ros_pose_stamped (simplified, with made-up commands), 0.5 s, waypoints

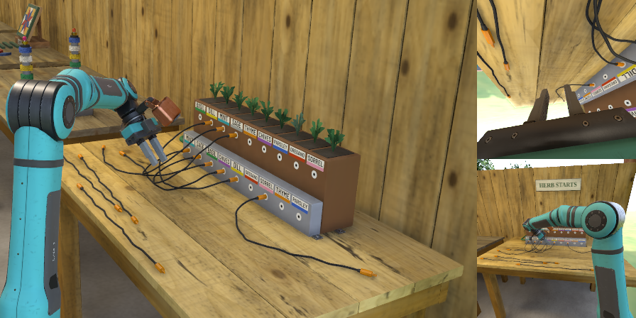R 504 451 960, 34 -56 -75, 86 51 1, 30. Base. Camera -48 -1141 1547, 43 84 -32, 90 -44 5
pose: {position: {x: 0.5043, y: 0.4513, z: 0.9600}, orientation: {x: 0.464, y: 0.814, z: -0.169, w: 0.308}}
gripper: {position: 0.0303}
base: {forward: 0.0000, left: 0.0000, turn_left: 0.000}

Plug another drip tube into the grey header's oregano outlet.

pose: {position: {x: 0.4009, y: 0.3691, z: 0.8679}, orientation: {x: 0.664, y: 0.661, z: -0.247, w: 0.246}}
